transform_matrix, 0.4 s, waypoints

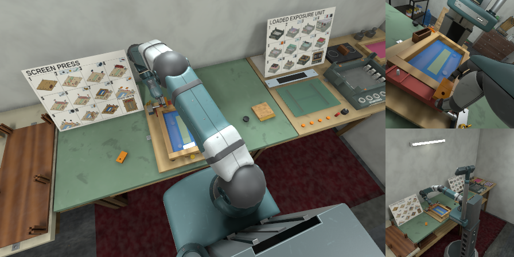R 571 87 74, -1 -22 -98, -100 6 0, 31, tips 16 14 124, 15 77 126, 6 44 66. Base. Camera 2 149 766, 47 -18 -87, -35 -94 0
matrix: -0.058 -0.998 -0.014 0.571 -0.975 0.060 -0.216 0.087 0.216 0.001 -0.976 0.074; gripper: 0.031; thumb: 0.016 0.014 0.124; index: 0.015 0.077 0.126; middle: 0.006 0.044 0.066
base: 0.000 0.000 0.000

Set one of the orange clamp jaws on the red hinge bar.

matrix: -0.055 -0.998 -0.022 0.571 -0.975 0.059 -0.214 0.089 0.215 0.010 -0.976 0.066; gripper: 0.017; thumb: 0.016 0.020 0.124; index: 0.015 0.072 0.125
